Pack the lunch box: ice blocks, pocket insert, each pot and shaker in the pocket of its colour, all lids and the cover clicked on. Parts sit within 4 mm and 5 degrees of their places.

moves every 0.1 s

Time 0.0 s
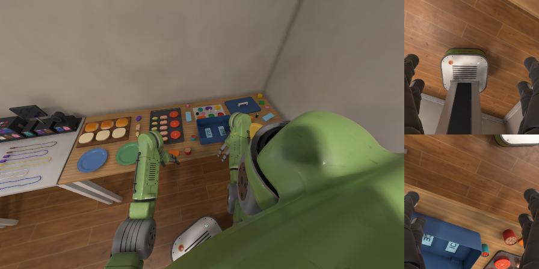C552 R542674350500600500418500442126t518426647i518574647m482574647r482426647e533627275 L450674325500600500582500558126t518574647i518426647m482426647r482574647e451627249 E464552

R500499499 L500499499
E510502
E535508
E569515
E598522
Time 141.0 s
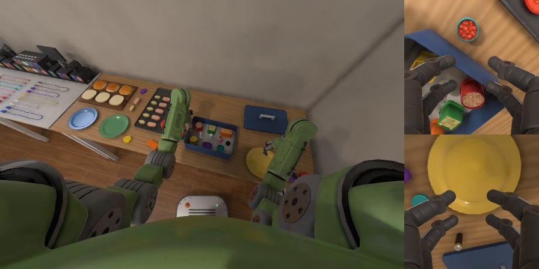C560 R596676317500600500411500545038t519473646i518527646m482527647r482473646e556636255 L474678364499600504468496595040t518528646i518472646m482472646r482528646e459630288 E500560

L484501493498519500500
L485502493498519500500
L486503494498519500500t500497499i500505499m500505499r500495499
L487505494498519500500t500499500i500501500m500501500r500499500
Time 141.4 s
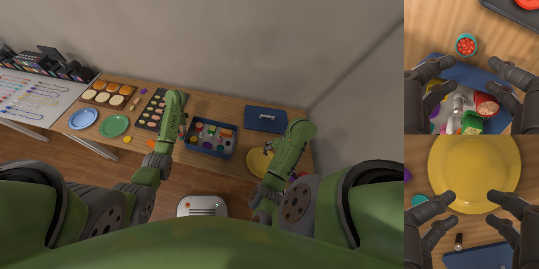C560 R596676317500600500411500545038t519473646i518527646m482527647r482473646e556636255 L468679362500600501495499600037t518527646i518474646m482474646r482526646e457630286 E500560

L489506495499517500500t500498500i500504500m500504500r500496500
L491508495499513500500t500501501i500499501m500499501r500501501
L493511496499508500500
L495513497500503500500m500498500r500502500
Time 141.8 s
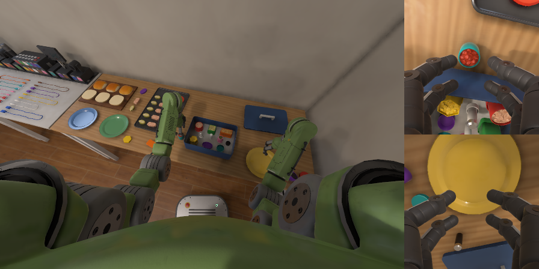C560 R596676317500600500411500545038t519473646i518527646m482527647r482473646e556636255 L465683360500600499512501599038t518527647i518474647m482474647r482526647e455631285 E500560

L497509498i500499500
hold
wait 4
L500500499
hold
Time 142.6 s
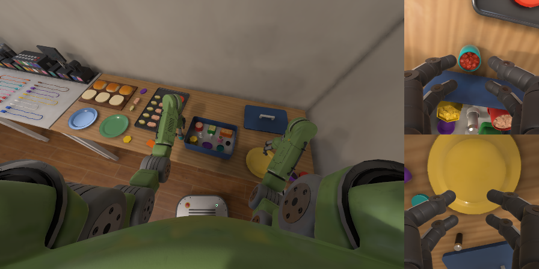C560 R596676317500600500411500545038t519473646i518527646m482527647r482473646e556636255 L465685360500600500511500599038t518527647i518473647m482473646r482527646e455632284 E500560

hold
L500499500
hold
L500503499
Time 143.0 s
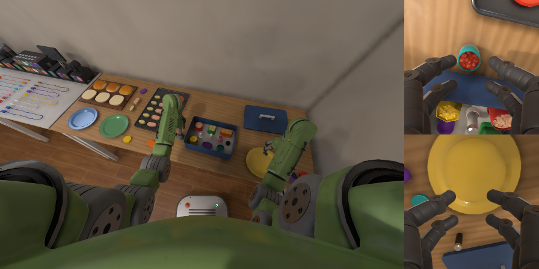C560 R596676317500600500411500545038t519473646i518527646m482527647r482473646e556636255 L465685360500600500511500599038t518527647i518473647m482473646r482527646e455632284 E500560

L499510497
L499517496
L499523497
L499522498
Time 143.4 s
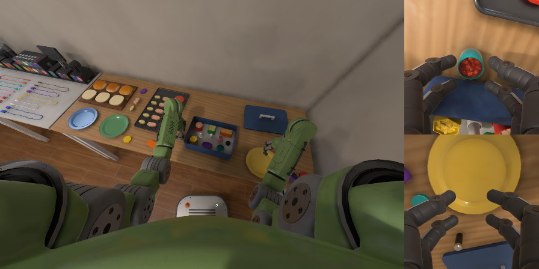C560 R596676317500600500411500545038t519473646i518527646m482527647r482473646e556636255 L465693360500600500511500599038t518527647i518473647m482473646r482527646e455633283 E500560

L499517498
L499510498
hold
L500500499
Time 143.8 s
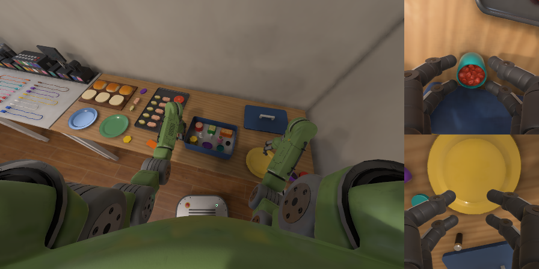C560 R596676317500600500411500545038t519473646i518527646m482527647r482473646e556636255 L465696359500600500511500599038t518527647i518473647m482473646r482527646e455634283 E500560

hold
Lt500494500i500506500m500505500r500495500
Lt500489500i500511500m500511500r500489500
Lt500488500i500512500m500512500r500489500
Lt500497499i500504499m500504499r500496499
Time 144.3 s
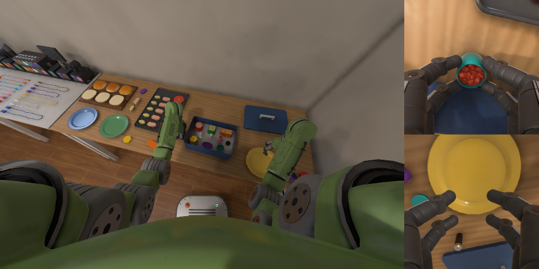C560 R596676317500600500411500545038t519473646i518527646m482527647r482473646e556636255 L465696359500600500511500599022t518519647i518481647m482481647r482519647e455634283 E500560

Lt500495497i500508496m500507497r500493497
Lt500494497i500509496m500508496r500492496
Lr500492497
hold
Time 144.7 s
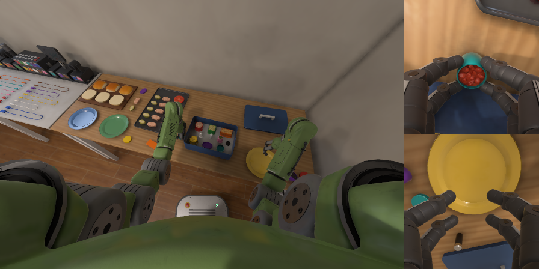C560 R596676317500600500411500545038t519473646i518527646m482527647r482473646e556636255 L465696359500600500511500599020t518518646i518482646m482482646r482518646e455634283 E500560

hold
L499490499m500508498r500492498
L499479499t500494498i500509497
L499464500r500491497
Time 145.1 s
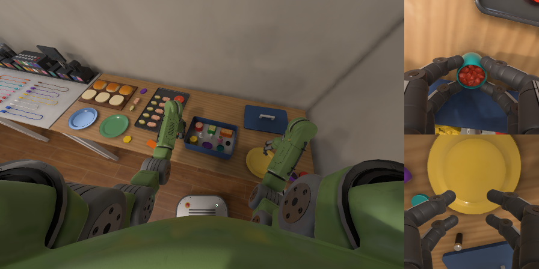C560 R596676317500600500411500545038t519473646i518527646m482527647r482473646e556636255 L465693359500600500511500599020t518518646i518482646m482482646r482518646e455634282 E500560

L501455499500499500500t500493498i500510497m500509497r500490497
L505452497500498500500m500510497
L512458494499496500500t500493497i500511496m500511496r500489496
L525470490499491500500
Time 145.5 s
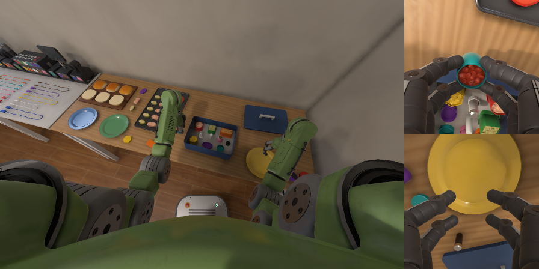C560 R596676317500600500411500545038t519473646i518527646m482527647r482473646e556636255 L467675358500600500508500600019t519517646i518482646m482482646r482518646e456630284 E500560

L537484485499485500500
L545494482500482500500
L548498481500481500500
L549499480500481500500
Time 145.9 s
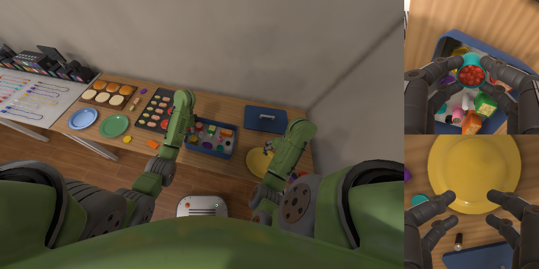C560 R596676317500600500411500545038t519473646i518527646m482527647r482473646e556636255 L484671352499600500485499599019t519517646i518483646m482482646r482518646e462630281 E500560

L548499480499481499500
L548500480499481499500
L548499481500481499500
L548499481500481499500
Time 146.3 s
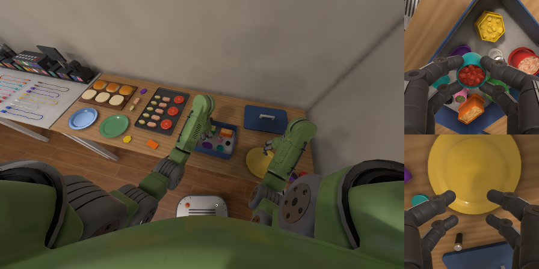C560 R596676317500600500411500545038t519473646i518527646m482527647r482473646e556636255 L504671344500600500459500591019t519517646i518483646m482482646r482518646e469631279 E500560

L547499481500481499500
L545499481500482500500
L541499483500484500500
L531499487500488499500
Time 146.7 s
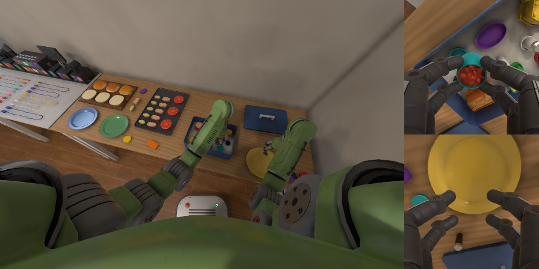C560 R596676317500600500411500545038t519473646i518527646m482527647r482473646e556636255 L523671337499600500437499578019t519517646i518483646m482482646r482518646e477631279 E500560

L519499491500492499500
L508499495500496499500
L502499498
hold
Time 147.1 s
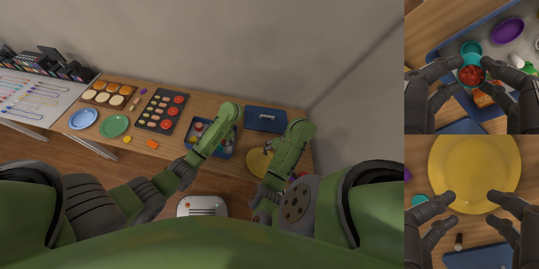C560 R596676317500600500411500545038t519473646i518527646m482527647r482473646e556636255 L528671334500600500432500573019t519517646i518483646m482482646r482518646e480630279 E500560

hold
hold
hold
L499508499
L498518498500500499500
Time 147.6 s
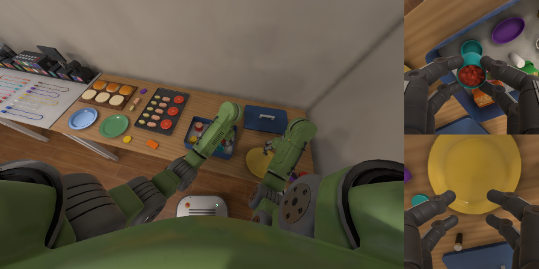C560 R596676317500600500411500545038t519473646i518527646m482527647r482473646e556636255 L528672335500600500432500573019t519517646i518483646m482482646r482518646e480631279 E500560

L498528498
L499531499
L499527499
L499520499
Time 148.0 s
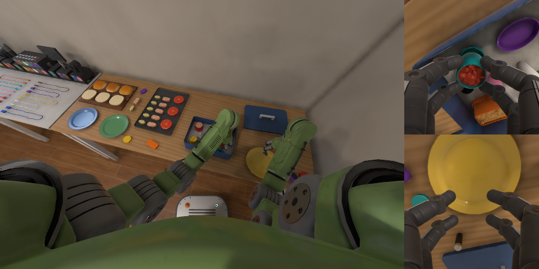C560 R596676317500600500411500545038t519473646i518527646m482527647r482473646e556636255 L528684334500600499432501573019t519517646i518483646m482482646r482518646e478634277 E500560

L499514499
L499511499t500495498i501508497m501508497r501492497
L499505499t500498499i500503499m500503499r500497499
Lt500501500i500499500m500499500r500501500
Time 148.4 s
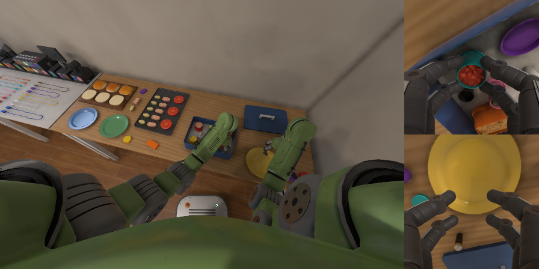C560 R596676317500600500411500545038t519473646i518527646m482527647r482473646e556636255 L528689334501600500432501573020t519518646i518482646m482482646r482518646e477635277 E500560

Lt500501500i500499500m500499500r500501500
Lt500502500i500498500m500498500r500502500
Lt500502500i500498500m500498500r500502500
Lt500504500i500496500m500496500r500503500
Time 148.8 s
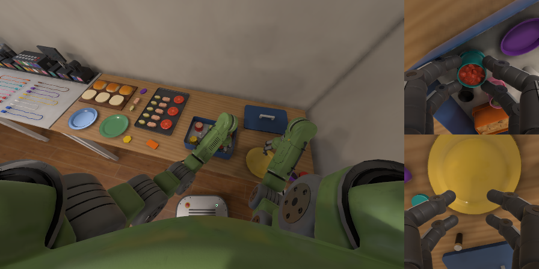C560 R596676317500600500411500545038t519473646i518527646m482527647r482473646e556636255 L528689334501600500432501573025t519521646i518480646m482479646r482521646e477635276 E500560

Lm500497500
Lt500501500
hold
Li500498500
hold
Li500497500
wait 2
R505500506501496499500 L499490498t500504500i500493500m500497500r500503500
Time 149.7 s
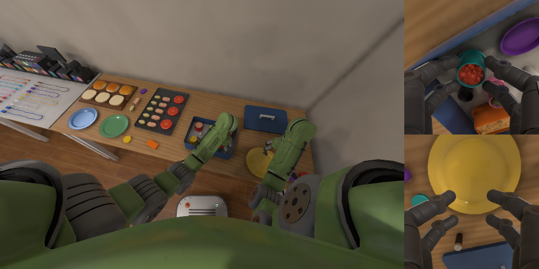C560 R596676318500600500410500545038t519473646i518527646m482527647r482473646e556636255 L528688334501600500432501573030t519523646i518477646m482477646r482523646e477635276 E500560

R512502515503492499500t500499500 L496479498t500504501i500492501r500504501
R520504525505488498500t500503500i500495499m500494499r500505499 L482473499t500504500m500497500
R525506531506484498500t500501500i500499500m500499500r500501500 L465474499t500502501i500499501
R528506534507482498500t500502499i500496499m500496499r500504499 L451483498m500498500
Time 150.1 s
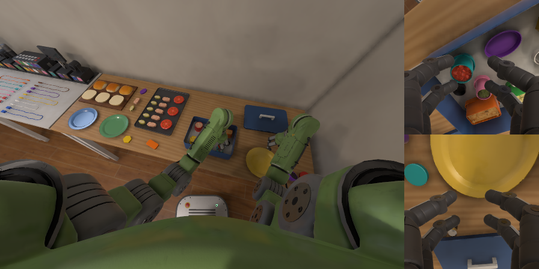C560 R605678329501600507404500527034t519475646i518525646m482524646r482475646e561636262 L519678334501600500432501573041t519527647i518470647m482473646r482526647e474635275 E500560

R529505535508482498500t500500501i500501501m500501501r500499501 L443492497i500502500r500501499
R529505535508482498500t500500501 L440498497r500501500
R529505535508482499500t500500501i500501501r500499501 L440498497t500498500i500503500m500502501r500499500
R529505534508483499500 L441499497t500496499i500504499m500503500r500496499
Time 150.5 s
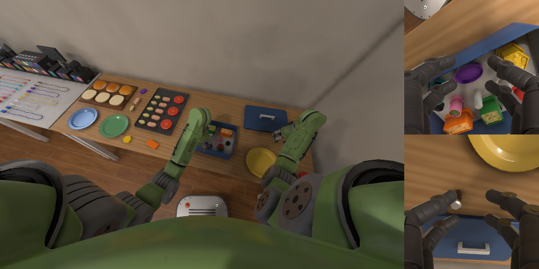C560 R618681344499599517400499502035t519475647i518525647m482525647r482475647e570634272 L496677333502600500432501573038t519526647i518473647m482473647r482527647e463638268 E500560

R528505532508484499500i500499500 L441499497t500493498i500509498m500509498r500490498
R521504525507487500500 L440499497t500499500i500501500m500501500r500499500
R514502516505491500500 L440499497t500502501
R506500507 L440499497r500504501
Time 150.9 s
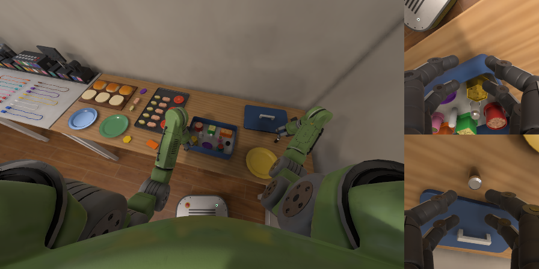C560 R626683353496597523401499485034t519475647i518525647m482525647r482475647e578629279 L472677332502600500432501573033t519524647i518476646m482476646r482524646e454639262 E500560

L440499497500500502500
L442499497
R499499499 L447499497
L460499498
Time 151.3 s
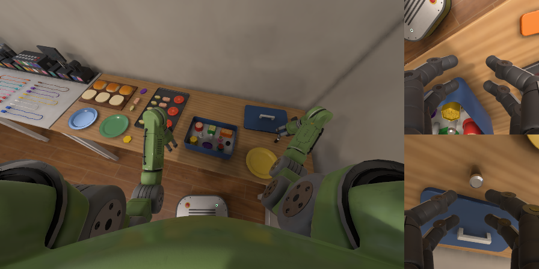C560 R626683354496597524401500485034t519475647i518525647m482525647r482475647e579629280 L451676332501600500432501573034t519525647i518475646m482475647r482525646e450638259 E500560

L474499499
L487500499
hold
L498500499
hold
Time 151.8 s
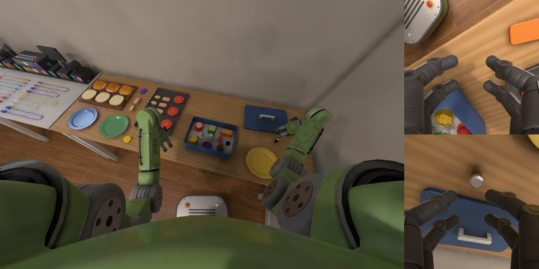C560 R626683353496597524401500485034t519475647i518525647m482525647r482475647e579629279 L446676332500600500432500573034t519525647i518475646m482475647r482525646e449638258 E500560

hold
hold
R498499499
L499500499
R498499499
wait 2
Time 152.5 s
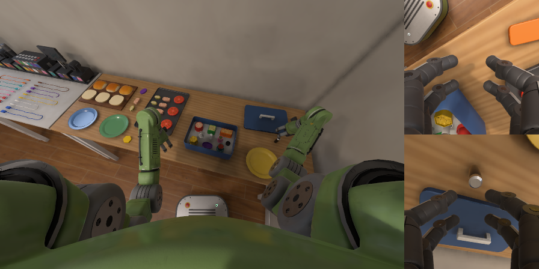C560 R626683353496597524401500485034t519475647i518525647m482525647r482475647e579629279 L446676332500600500432500573034t519525647i518475646m482475647r482525646e449638258 E500560

hold
R497505499
R496513500
R494520500
R495522500t500504500i500497500m500496500r500503500
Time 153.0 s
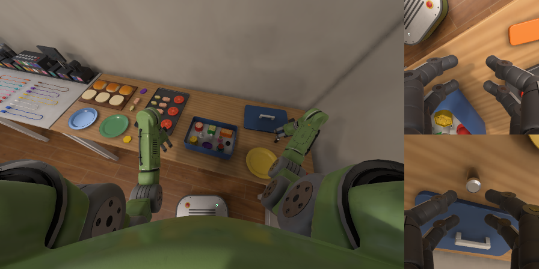C560 R624688354496597524401500485034t519475647i518525647m482525647r482475647e578630279 L446676332500600500432500573034t519525647i518475646m482475647r482525646e449638258 E500560

R496519499t500509500i500491500m500490500r500509500
R499512499t500513500i500487500m500487500r500512500
R500504499t500503499i500496499m500495499r500504499
R500501499t500505498i500492497m500492497r500508497
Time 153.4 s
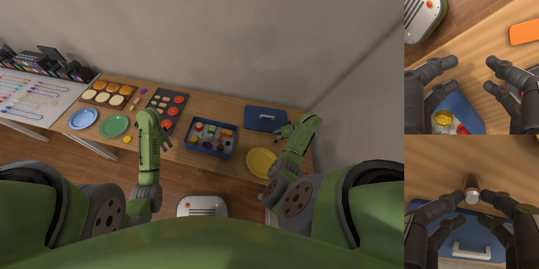C560 R624693354496597524401500485019t519483647i518518648m482515647r482484647e577631279 L446676332500600500432500573034t519525647i518475646m482475647r482525646e449638258 E500560

Rt500508496i500486494m500489495r500510495
R499500499500499500500t500509496r500510496
Rt500510496i500486495m500493497r500507497
Rr500504499
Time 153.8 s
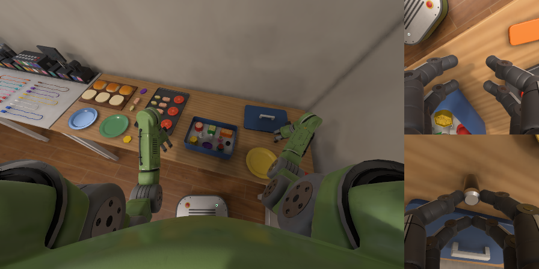C560 R624694354496597524401500484017t519484646i518517646m482506643r482493643e577631279 L446676332500600500432500573034t519525647i518475646m482475647r482525646e449638258 E500560

Rt500509497
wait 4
R496491499
R491482498500498500500
R478475497500493499500
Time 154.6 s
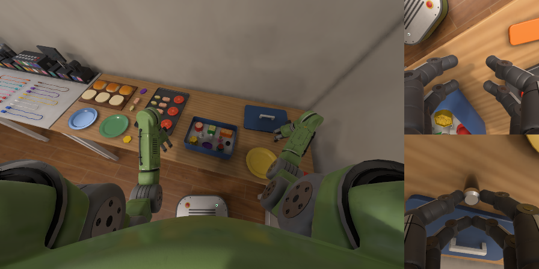C560 R621689353496597524402500483017t519484646i518517646m482506643r482493643e576631278 L446676332500600500432500573034t519525647i518475646m482475647r482525646e449638258 E500560

R464475495500487500500
R454478495500484500500
R450481494500483500500
R448483494500482501500
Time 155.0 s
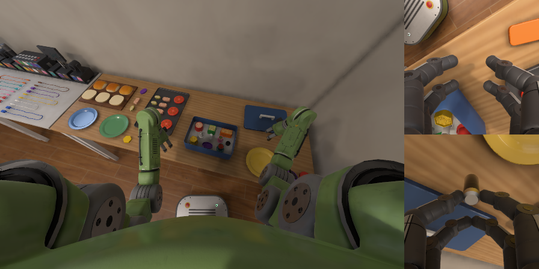C560 R603681351492597522408501461017t519484646i518517646m482506643r482493643e569634274 L446676332500600500432500573034t519525647i518475646m482475647r482525646e449638258 E500560

R448483494500482501500
R449484494500483501500
R448485494500484501500
R448485494499484501500
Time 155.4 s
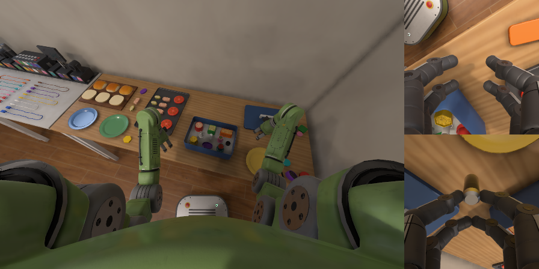C560 R582675349486597520419500441017t519484646i518517646m482506643r482493643e561635269 L446676332500600500432500573034t519525647i518475646m482475647r482525646e449638258 E500560

R447486494499484500500
R447488494500483500500
R448490493500482501500
R449491494500481501500
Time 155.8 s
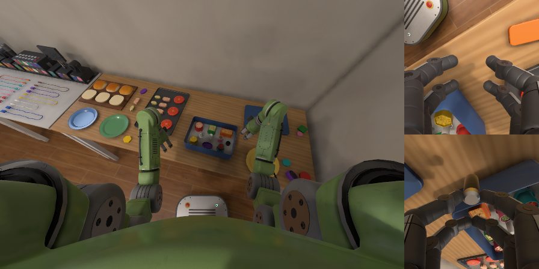C560 R561670347482597516436501423017t519484646i518517646m482506643r482493643e555634267 L446676332500600500432500573034t519525647i518475646m482475647r482525646e449638259 E500560

R450492494500482501500
R453495494500483501500
R458496495500485501500
R468498496500488501500
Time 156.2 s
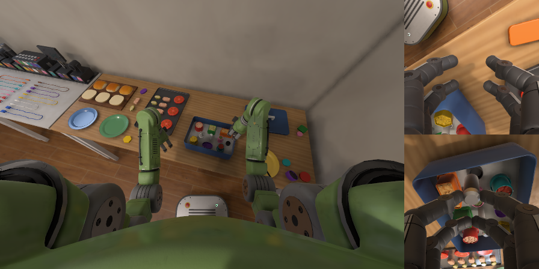C560 R542668345479597511455500411017t519484646i518517646m482506643r482493643e551634266 L446676332500600500432500573034t519525647i518475646m482475647r482525646e449638259 E500560

R479498497500492501500
R491499498
R497499499
hold
hold
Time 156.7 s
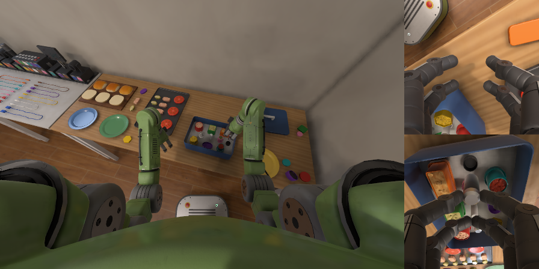C560 R538668345478597510460500409017t519484646i518517646m482506643r482493643e549634266 L446676332500600500432500573034t519525647i518475646m482475647r482525646e449638259 E500560

hold
hold
R501500499
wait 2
R501499499
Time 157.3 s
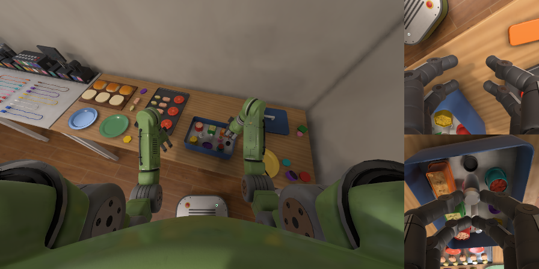C560 R538668345477597510459500409017t519484646i518517646m482506643r482493643e550634266 L446676332500600500432500573034t519525647i518475646m482475647r482525646e449638259 E500560

hold
R500501499
R500509500
R500518500500500499500
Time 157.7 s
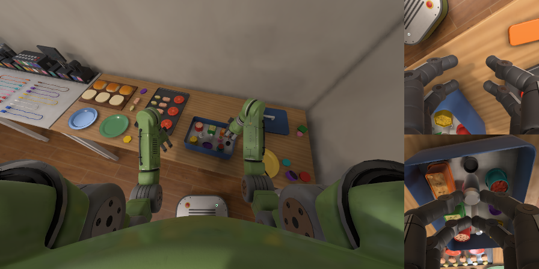C560 R539671345478597510459500409017t519484646i518517646m482506643r482493643e550634266 L446676332500600500432500573034t519525647i518475646m482475647r482525646e449638259 E500560

R501526500
R501530499
R501527499500501500500
R500521499
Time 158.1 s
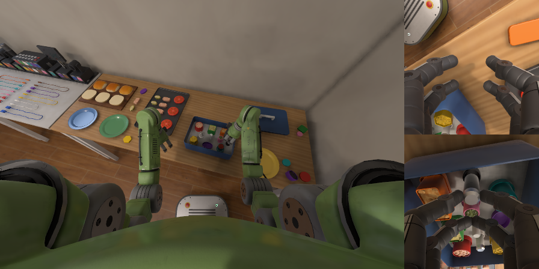C560 R539682345478597509459500409017t519484646i518517646m482506643r482493643e550637264 L446676332500600500432500573034t519525647i518475646m482475647r482525646e449638258 E500560

R500514499
R500510498t500507498i500490497m500498499r500502499
R500505499t500502499i500496499m500499500r500501500
R500502499t500499500i500501500m500501500r500499500
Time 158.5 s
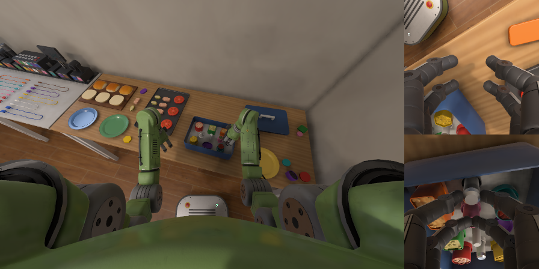C560 R539686345478597509459500409018t519483647i518517647m482507643r482493643e550639263 L446676332500600500432500573034t519525647i518475646m482475647r482525646e449638259 E500560

Rt500499500i500501500m500501500
Rt500499500i500502500m500502500r500498500
Rt500498500i500502500m500503500r500497500
Rt500494500i500505500m500508501r500491501
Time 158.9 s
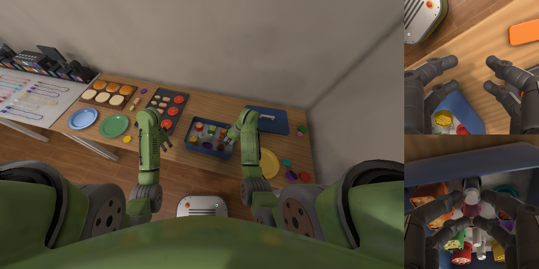C560 R539686345478597510459500409023t519481647i518520647m482509643r482490643e549639263 L446676332500600500432500573034t519525647i518475646m482475647r482525646e449638259 E500560

Rm500512502r500489502
Rm500511503r500489503
Rm500508502r500492502
Rm500505501
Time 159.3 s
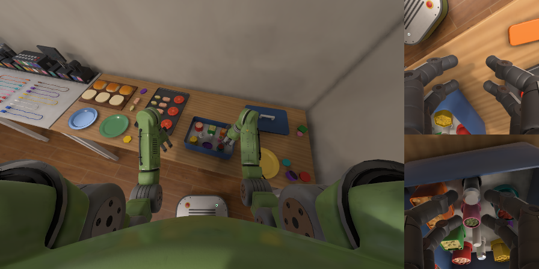C560 R539686345478597510459500409032t519476647i518524647m482521646r482478646e549639263 L446676332500600500432500573034t519525647i518475646m482475647r482525646e449638259 E500560

Rr500497501
hold
hold
R502490498m500501500
R505482497500501500500i500501500r500499500
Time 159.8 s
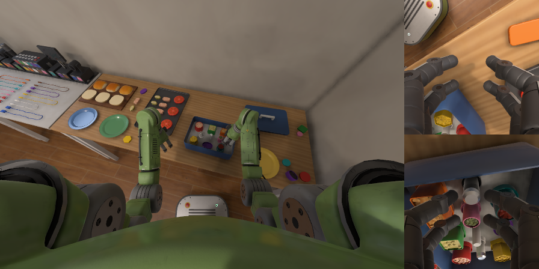C560 R539685345478597510459500409032t519476647i518524647m482523646r482476647e550638263 L446676332500600500432500573034t519525647i518475646m482475647r482525646e449638258 E500560

R512480494500506499500m500501500
R518484491499512499500t500499500i500501500m500502500r500499500
R527489489499517498500i500501500r500499500
R533494487499519498500t500498500i500502500m500502500r500499500
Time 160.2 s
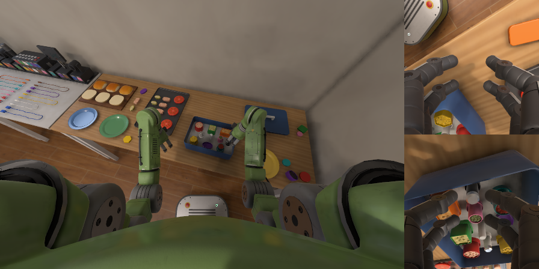C560 R546678342481598512446500416033t519475647i518525647m482525646r482475647e551638261 L446676332500600500432500573034t519525647i518475646m482475647r482525646e449638259 E500560

R535498485498520498500r500499500
R534499485498520498500t500498500m500501500r500498500
R528500488498520498500
R522500490498519498500i500501500m500501500r500498500
